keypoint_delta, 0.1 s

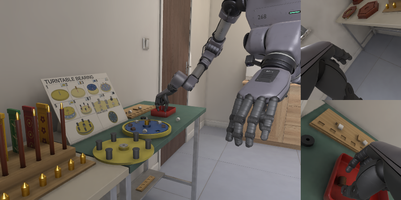R 73 318 1315, 0 100 0, -80 0 61, 16, tips 14 25 125, 22 68 126, 5 43 74, -11 40 66, -27 38 59. L 213 156 450, 0 100 0, 79 0 61, 96, tips 15 12 123, 26 -105 124, 5 -106 125, -16 -106 122, -40 -102 103. Base. Camera 360, 0 19 98, 100 -1 0

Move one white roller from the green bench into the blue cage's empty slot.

R497488483508500501495501498t500500500i500499500m500500500r500500500l500500500 L500500500 B500500500
